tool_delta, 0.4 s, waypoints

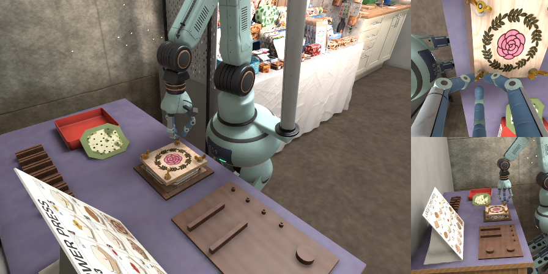R -85 472 748, 0 100 0, -99 0 -16, 19, tips 0 -18 147, 15 9 147, -16 9 147. Base. Camera 560, 1 54 84, 100 -1 0

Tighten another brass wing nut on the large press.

R505509500500500403499t500500500i500500500m500500500 B500500500
